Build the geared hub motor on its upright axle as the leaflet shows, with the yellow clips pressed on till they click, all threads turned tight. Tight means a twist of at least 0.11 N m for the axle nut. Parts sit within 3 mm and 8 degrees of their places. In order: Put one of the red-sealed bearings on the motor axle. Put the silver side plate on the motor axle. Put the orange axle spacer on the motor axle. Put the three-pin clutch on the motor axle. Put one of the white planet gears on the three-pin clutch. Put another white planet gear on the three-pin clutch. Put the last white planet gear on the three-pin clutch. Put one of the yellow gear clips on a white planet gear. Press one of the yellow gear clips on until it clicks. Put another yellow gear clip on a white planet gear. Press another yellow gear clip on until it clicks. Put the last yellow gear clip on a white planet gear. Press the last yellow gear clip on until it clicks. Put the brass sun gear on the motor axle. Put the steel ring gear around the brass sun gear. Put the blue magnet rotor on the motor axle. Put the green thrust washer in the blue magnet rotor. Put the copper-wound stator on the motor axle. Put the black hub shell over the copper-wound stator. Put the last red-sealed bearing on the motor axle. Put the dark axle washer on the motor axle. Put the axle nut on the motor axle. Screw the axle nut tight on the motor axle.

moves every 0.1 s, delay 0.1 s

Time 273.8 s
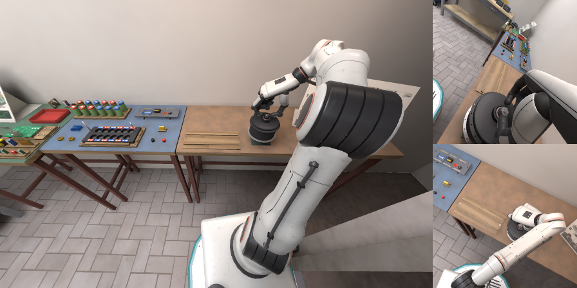C549 R557608384500600500401500515014t524541655i524591657m509561603r486557589l469556581e547538291 E491549

R500499499t500501500m500501502r500500503
Rm500501502r500500503l501500501
hold
R500497499
R500493499
R500492499
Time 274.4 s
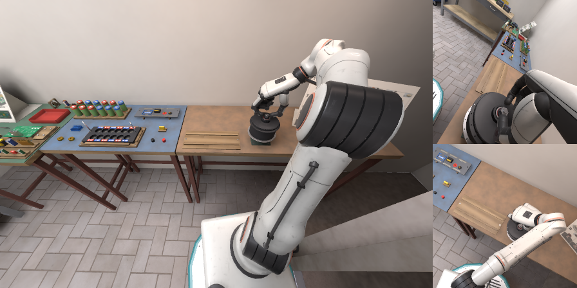C549 R557607384500600500401500515013t524542655i524591657m509562605r486557594l470556584e547538291 E491549

hold
hold
hold
R500503500500494500500
R499507500500490500500
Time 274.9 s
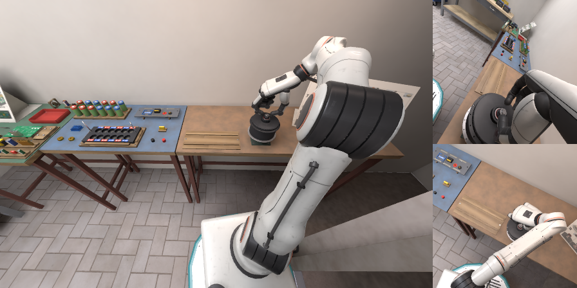C549 R557606384500600500401500514013t524542655i524591657m509562605r486557594l470556584e547538291 E491549

R499506500500493500500
hold
hold
Rt500502500i500497500
Rt500505500i501495500
Ri501495500
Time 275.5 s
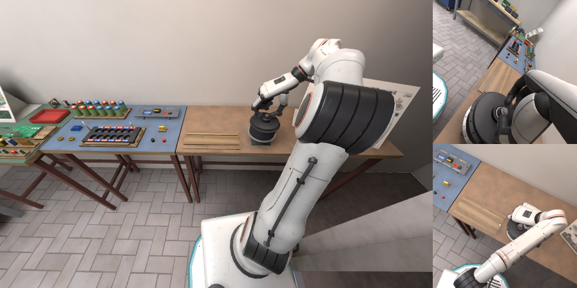C549 R556608384500600500400500505013t524542655i524591657m509562605r486557594l470556584e548539294 E491549

Rt500499500i501494500
Ri500495500
Ri500494500
Ri500494500
Ri501494500
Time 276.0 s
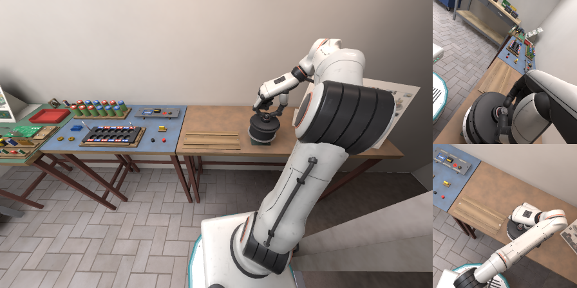C549 R557608384500600500400500506008t524543655i525582657m509562605r486557594l470556584e548539294 E491549

Rt501505499i501497498r500501499
Rt501512496i502492494m500500496r500501496l500500497
Rt502518493i503487491r500500496
Rt502517493i503485491m500500495r500500496l501501496
Rt501513495i502487493m500500495r500500496l501501496
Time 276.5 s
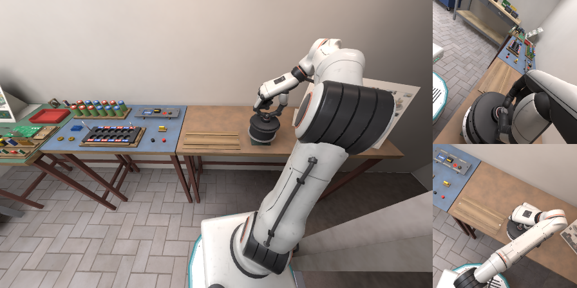C549 R556608384500600500400500505004t525546654i527580657m509562601r486557590l470556581e548539294 E491549

R500499499500505500500t501513495i501486493r500500496
R501500499500511500500t501515494i501485492m500500496r499501496l500501497
R501500499501513499500t502517493i502483490m500500496r499501496l500501497
R501500499501513499500m500500496r500501496l500501497
R501500499500513500500m500500496r500501496l500501497
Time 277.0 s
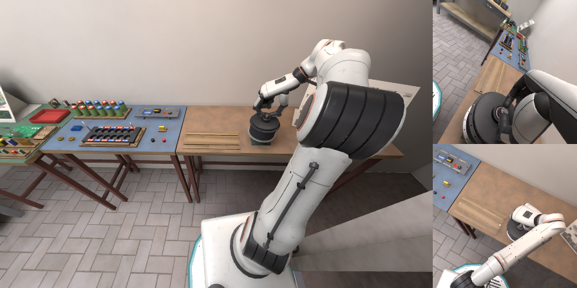C549 R557608384500600500402500520004t523546655i526581658m509562594r486558584l470558576e547538290 E491549

R501500499500513500500m500501496l500501497
R501500500501508500500t505517492r499502498
R500500499
hold
Rm500501499r500502499
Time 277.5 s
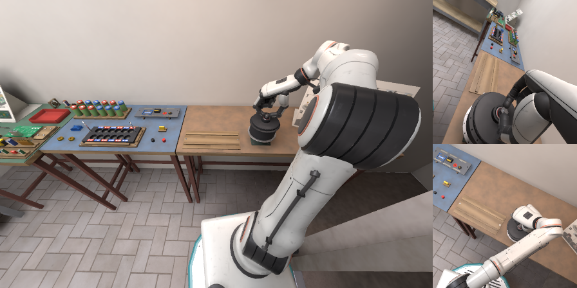C549 R557608384500600501406500534005t522546655i526581658m509563589r486560580l469559573e545536286 E491549

Rt504513495i503487493r500501499
Rt501504499i501495498m500500501
Rt500499500i500501500m500499501r500499500
hold
Rt500498500i499502500
Rt500498500i499502500
Rt501494500i499507499m500499502r500499502l500499502
Rt501494500i499510499m500499508r500496504
Rt501497500i499507499m500499508r500498508l501498507
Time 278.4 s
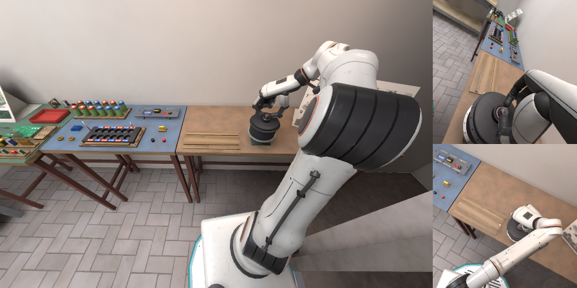C549 R557608384500600501406500534013t522540655i525587657m509562591r486559581l469558573e545536285 E491549

Rt502502500i500502500m500500509l501499505
Rt501504500i500499500m500500508r500499505
Rt501503500r500500503l501498504
Rr500500503l501498504
Rr500500503l501499504
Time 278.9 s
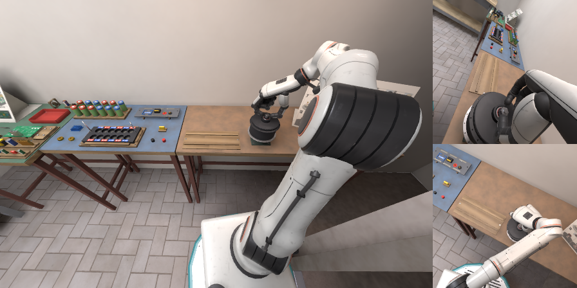C549 R557608384500600501406500534013t524542655i524591657m509562604r486556590l470556581e545536285 E491549

Rm499500501r500500503
R500498499t500497500i500503500r500501502l500500502
R500488499t499491500i499508500
R500478499t497487507i497513507
R498472494t495486515i497516517
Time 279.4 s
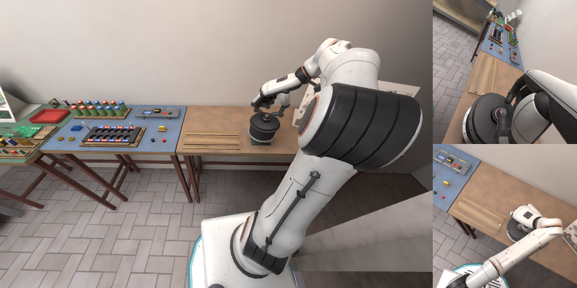C549 R557605384500600501406500534022t524536655i524597657m508562605r486557594l470555585e544536285 E491549

R495470487t498487519i498511517
R493463480t500492512i500505509
R492460477i500501503
R493463479
R494471484
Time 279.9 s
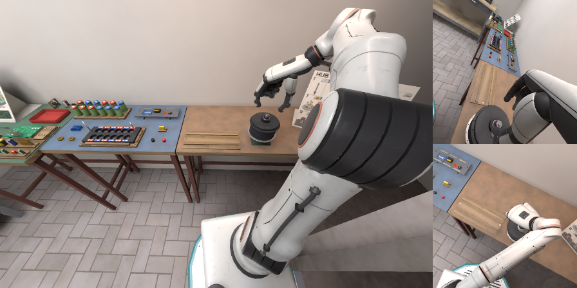C549 R554586376500600502406500534045t521521675i521612676m508562605r486557594l470555585e541534278 E491549

R496484491
hold
hold
R500500500499500500500
hold
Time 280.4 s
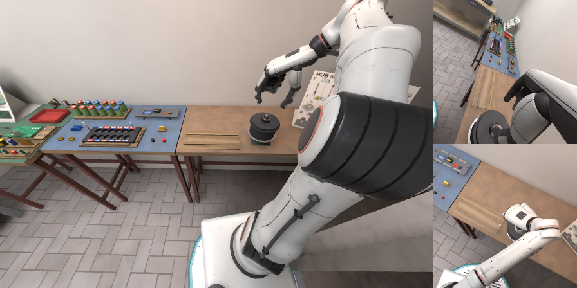C549 R553580373500600501406500534045t521521675i521612677m508562605r486557594l470555585e540533275 E491549

hold
hold
hold
hold
hold
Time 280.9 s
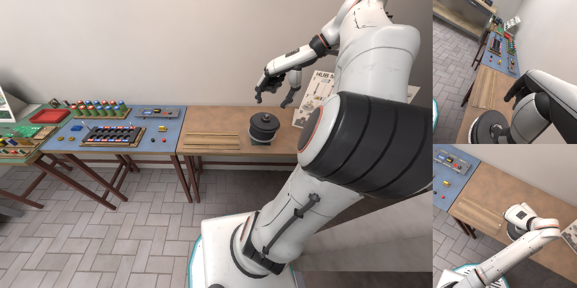C549 R553580373500600500406500534045t521521675i521612677m508562605r486557594l470555585e540533275 E491549

hold
hold
hold
hold
hold
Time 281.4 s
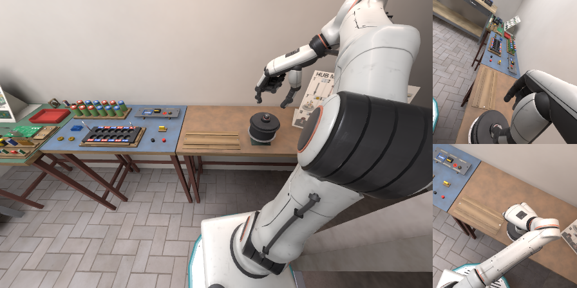C549 R553580373500600500406500534045t521521675i521612677m508562605r486557594l470555585e540533275 E491549

done
